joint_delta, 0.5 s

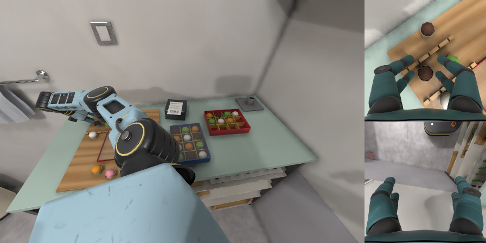R joints 112 46 -97 95 -74 98 139, 483 -204 244, 0 0 -100, 0 100 0, 112, tips 19 -66 131, 19 66 131, -19 66 131, -19 -66 131. L joints 119 108 69 41 122 91 159, -175 749 57, 42 35 -84, 64 -77 0, 44, tips 19 30 131, 19 -30 131, -19 -30 131, -19 30 131. Torso joints 675. Base. Head 70 44. Camera 79 79 559, 25 67 -70, 94 -35 0

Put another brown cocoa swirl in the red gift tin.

L514511504484492480497496t500494500i500506500m500506500r500494500 B500500500 E499500
